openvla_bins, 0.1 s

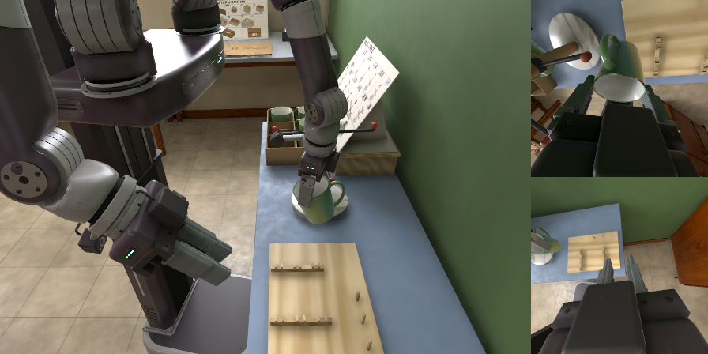R -61 108 426, 73 54 42, 4 58 -82, 26. L 107 24 788, -3 70 72, -38 66 -65, 86. Base. Camera 686, -4 -81 -58

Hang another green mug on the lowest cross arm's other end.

128 128 128 128 128 128 71 127 126 131 128 128 128 163 128 128 128
